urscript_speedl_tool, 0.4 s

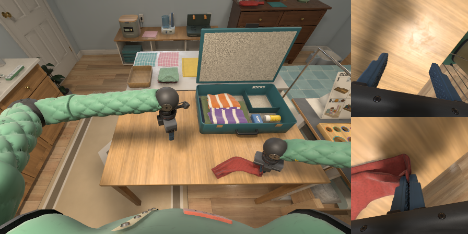R 433 778 267, 16 98 -8, 88 -18 -45, 4. L -37 598 388, 0 100 0, 27 0 -96, 71. Base. Head 0 52. Camera 1620, -1 79 62, 100 1 0

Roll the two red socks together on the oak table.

speedl(in_tool([0.001, -0.035, -0.022, -0.31, 0.01, 0.00]), a=5) # right
rq_move(246) # right
speedl(in_tool([0.000, -0.001, 0.001, 0.00, 0.00, 0.00]), a=5) # left
rq_move(91) # left
set_base([0.000, 0.000, 0.000])
set_head([0.00, 0.00])
